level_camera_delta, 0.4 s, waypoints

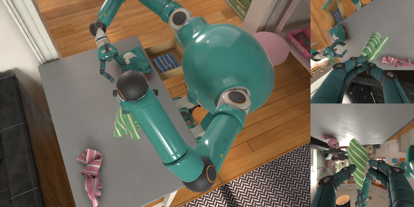R -149 853 615, 38 35 -86, 91 0 41, 28, tips 0 -23 145, 12 22 146, -12 22 147. L -85 680 404, -17 91 39, 1 40 -92, 0, tips 0 7 144, 12 -1 145, -12 -1 145. Base. Camera 1740, 2 87 50, 100 -2 0

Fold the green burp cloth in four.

R499500500500500500501t500500500i500500501m500500500 L500500501t500478487i500518490m500516491 B500500500
